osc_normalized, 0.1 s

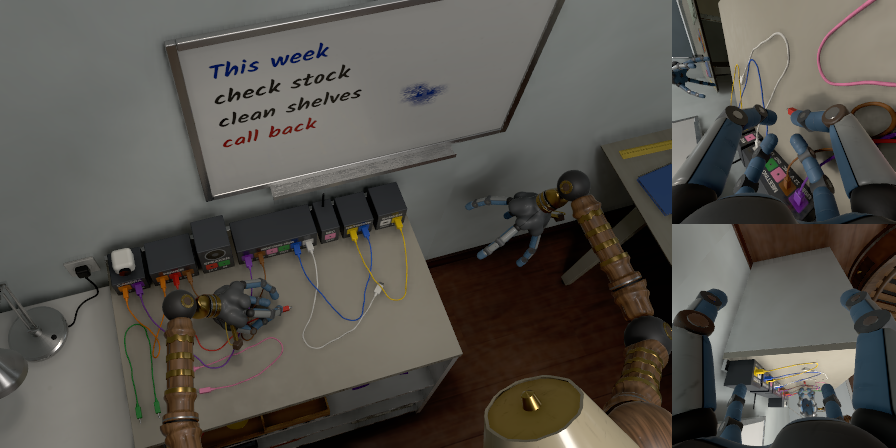R 744 -404 95, 9 49 -86, -59 73 35, 195, tips 0 -110 179, 109 0 179, 0 109 179, -109 0 179. L 720 271 62, 2 -79 -62, -72 41 -56, 35, tips 0 27 179, 27 0 179, 0 -27 179, -27 0 179. Base. Camera 67 357 1755, 44 -17 -88, -29 -96 4

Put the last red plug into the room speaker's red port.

[0.000, 0.000, 0.000, 0.000, 0.000, 0.000, -1.00, 0.000, 0.000, 0.000, 0.000, 0.000, 0.000, 0.000, 0.000, 0.000, 0.000, 0.000, 0.000, 0.005, -0.048, -0.043, 0.000, 0.000, 0.000, 0.65, 0.000, 0.000, 0.000, 0.000, 0.000, 0.000, 0.000, 0.000, 0.000, 0.000, 0.000, 0.000, 0.000, 0.000, 0.000]
